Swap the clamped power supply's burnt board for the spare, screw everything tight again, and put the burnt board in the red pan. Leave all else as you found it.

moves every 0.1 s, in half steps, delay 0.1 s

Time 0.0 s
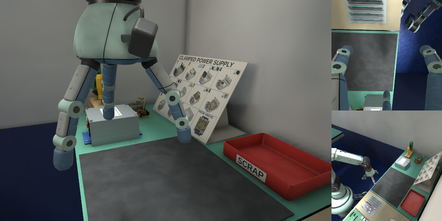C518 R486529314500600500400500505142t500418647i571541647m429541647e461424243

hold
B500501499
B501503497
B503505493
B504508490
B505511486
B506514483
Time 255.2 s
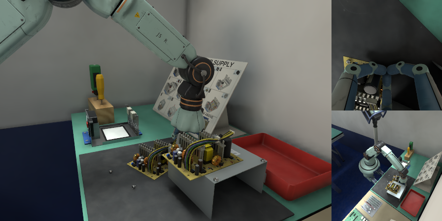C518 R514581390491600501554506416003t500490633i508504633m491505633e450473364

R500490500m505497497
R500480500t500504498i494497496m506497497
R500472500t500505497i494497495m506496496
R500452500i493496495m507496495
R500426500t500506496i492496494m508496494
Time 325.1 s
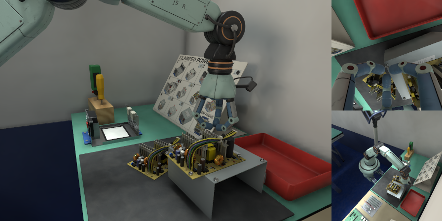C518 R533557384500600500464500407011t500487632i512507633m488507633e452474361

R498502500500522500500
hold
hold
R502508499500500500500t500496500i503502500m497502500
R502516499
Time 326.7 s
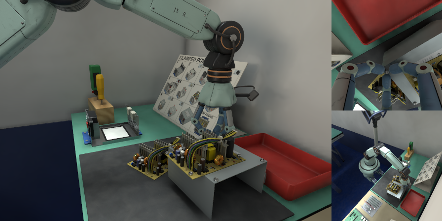C518 R533562384500600500446500416011t500487632i512507633m488507633e453475361

Rt500504500i495498500m505497500
Rt500504500i495498500m505497500
Rt500500499i499499499m501500499
R500502500t500502498i496498496m504498496
Rt500504496i493496494m508496493
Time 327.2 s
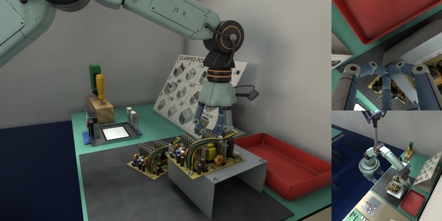C518 R533562384500600500446500416004t500490633i508505633m491505634e453475361

Rt500506496i491495493m510495492
R500496500
R500490500i493496495
R500482500i493497495
R500472500
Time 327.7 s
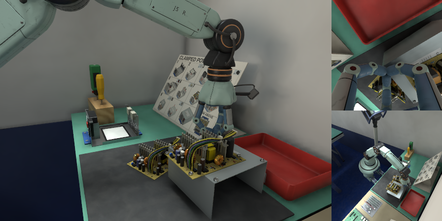C518 R533560384500600500446500416001t500491631i507504631m492504633e453475361

R500452500
R500428500
R500420500500486500500
R500430498500464500500
R500450498500446502500
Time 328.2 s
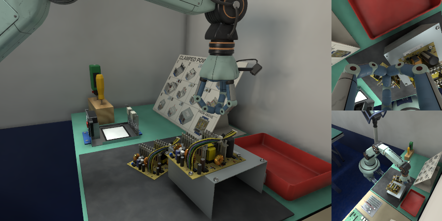C518 R533546384501600500449501414001t500491631i507504631m492505633e450471360

R499478498500434502500
R500500498500430500500
R500512498500432500500
R499534498500446500500
R500564498500470500500
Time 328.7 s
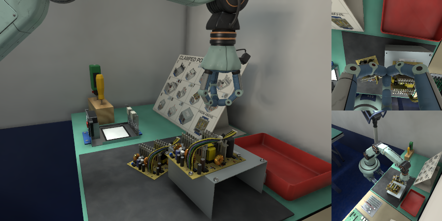C518 R533541383500600500512500401001t500491631i507504631m492505633e450471360

R500574500
R500560500500498500500i492498496m510494492
R500538500
R500516500
hold
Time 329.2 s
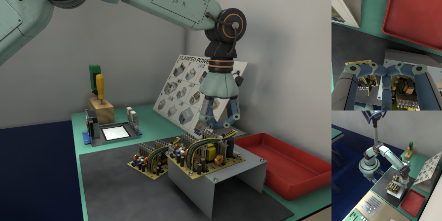C518 R533556383500600500521500402001t500491631i507504632m492504633e452473360

hold
hold
R500518500
R498532500
R500530500
R500518500
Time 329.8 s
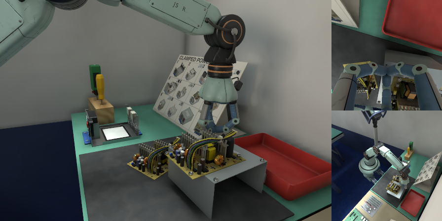C518 R533560383500600500521500402001t500491631i507504632m492504633e453474360

hold
hold
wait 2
R502500499
hold
hold
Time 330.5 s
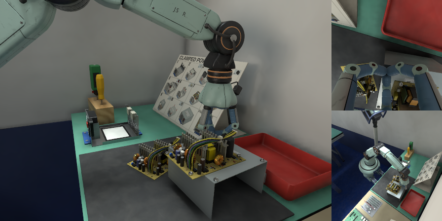C518 R533562383500600500521500402001t500491631i507504632m492504633e453475360

hold
Rt500502499i496499498m505496496
Rt500499500i499500500m501500500
Rt500498500i502501500m498501500
Rt500496500i503502500m497502500
hold
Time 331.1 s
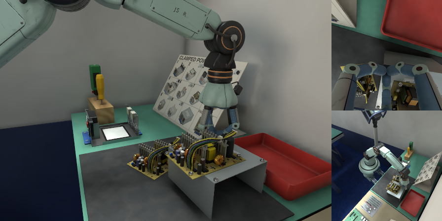C518 R533562383500600500521500402003t500490632i508504632m491505633e453475360

Ri502501500
Rt500500499
Rt500501500m499501500
hold
R503500503
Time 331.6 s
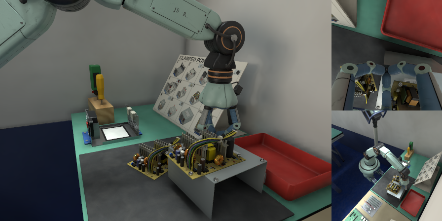C518 R533562383500600500521500402009t500487631i510506632m489506633e453475360

R505500505
R505500505t500499500i501501500
R503494503
R502488500
R500482500
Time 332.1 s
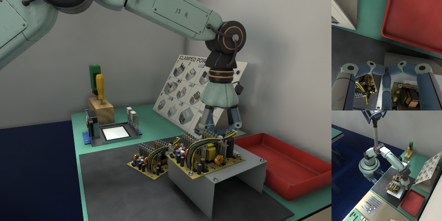C518 R534562384500600500521500402010t500487632i511506632m488507633e454476361

R500474500t500499501i501500500
R500474500
R500482500
hold
R500498500
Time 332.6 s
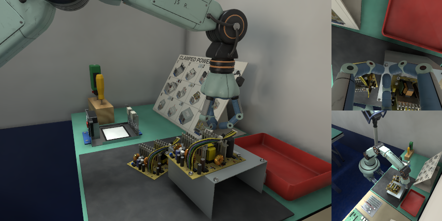C518 R534556384500600500521500402011t500486632i512507632m488507633e453474361

hold
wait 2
R500478500
R500454500
R500428500
R500414500500494500500
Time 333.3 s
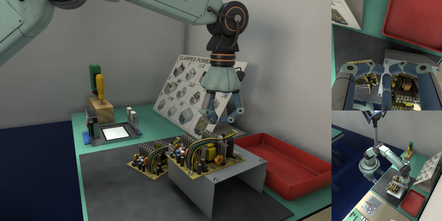C518 R534551384500600500521500402011t500486632i512507632m488507633e452473360

R497424493496474499500
R495448486494454499500
R494472482494440499500
R493492478492432498500
R493500478490428500500
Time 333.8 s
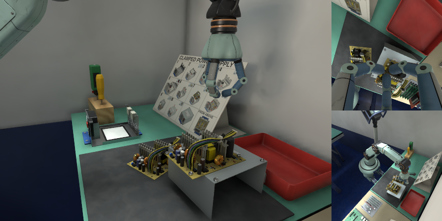C518 R534534381502600497550497413011t500486632i512507632m488507633e449470359

R493500478490426500500
R491502477489426502500
R491500477489428504500
R492500480489426504500
R492498480489428504500
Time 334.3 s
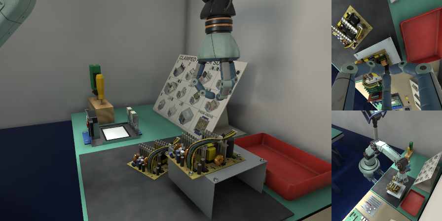C518 R531534374506599490594491467011t500486632i512507632m488507633e444465358

R491500477486428505500
R493500478486426507500
R493500478486426509500
R493500478486428509500
R491500477486428509500
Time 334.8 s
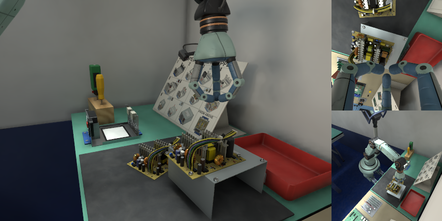C518 R530534368510598484593497536011t500486632i512507632m488507633e440462357

R491500477485428511500
R493500478483428510500
R493500478483428512500
R491500477482428514500
R493500478482430514500
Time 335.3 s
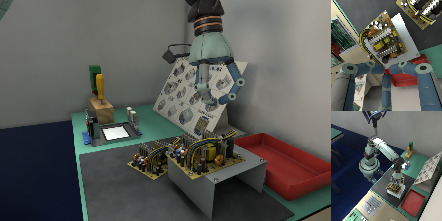C518 R528534362513596477549514586011t500486632i512507632m488507633e436458355

R492500480482432514500
R492500480482430516500
R491500477481430518500
R492500480482434516500
R494500484485448513500
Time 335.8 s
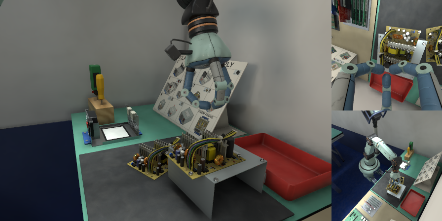C518 R526534355517594471482532593011t500486632i512507632m488507633e433456354

R495500488487462509500
R497500493492480506500
R500500498498494501500
hold
hold
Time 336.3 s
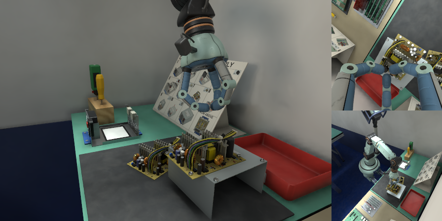C518 R525534353519593468453537580011t500486632i512507632m488507633e431455354

Ri500500501
Rt500492507i507504507m493504507
Rt500474515i525515516m475515516
Rt500450516i544526516m455526516
Rt500445508i547527508m453527508
Rt500460500i538522499m462522499
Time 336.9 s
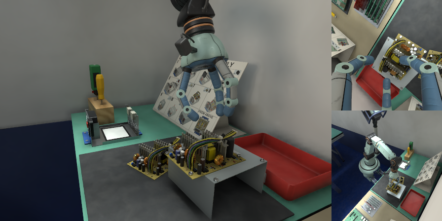C518 R525534353519593468453538580081t500451650i542524650m458524650e431455354

Rt500477496
hold
hold
Rt500499500i500500499m500500499
Rt500515501i490494500m510494500
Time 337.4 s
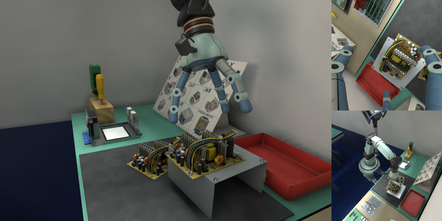C518 R525534353519593468453538580142t500419646i571541647m429541647e431455354

Rt500516500
Rt500512500i490494500m509495500
Rt500505499i491495499m509495499
Rt500503500i490494500m509495500
Rt500504500i490494500m509495500
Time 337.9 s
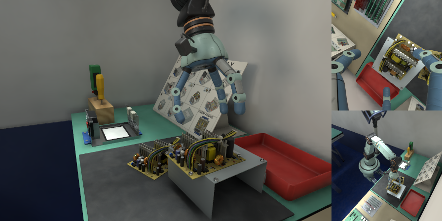C518 R525534353519593468453538580115t500434647i556532647m443533647e431455354

Rt500505500i489494500m510494500
Rt500507500i490494500m509495500
Rt500508500i491495500m510495500
Rt500508500i496497500m504498500
Rt500508500i497498500m504498500
